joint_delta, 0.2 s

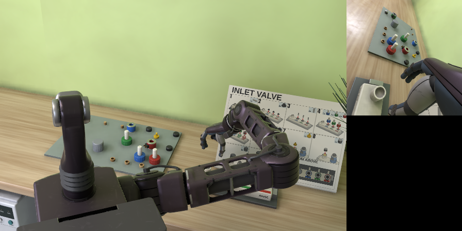R joints 56 111 -59 100 124 -57 -42, 342 -473 131, 0 -1 -100, 90 44 -1, 53, tips 13 7 105, 20 72 105, 6 72 105, -8 34 55, -18 33 50. Torso joints 658. Base. Camera -581 62 877, 79 -33 -51, -36 -93 5

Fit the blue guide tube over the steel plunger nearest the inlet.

R457441576553407527653501t500499499i501500499m500501499r500500500l501500499 B500500500
